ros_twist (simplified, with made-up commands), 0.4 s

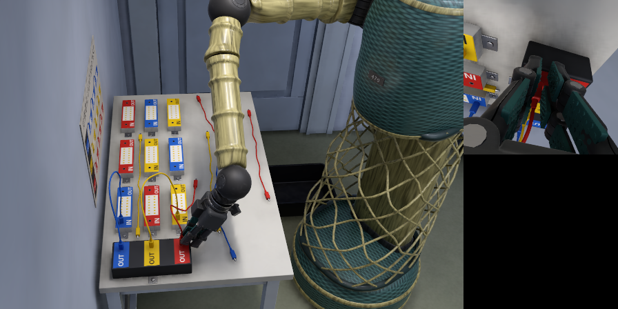R 896 43 74, 39 -23 -89, 50 86 0, 11. Camera 1385 810 1219, -46 -58 -68, -81 59 4

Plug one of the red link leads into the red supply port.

twist: {linear: {x: 0.000, y: -0.001, z: -0.023}, angular: {x: 0.00, y: 0.00, z: 0.00}}
gripper: {position: 0.000}
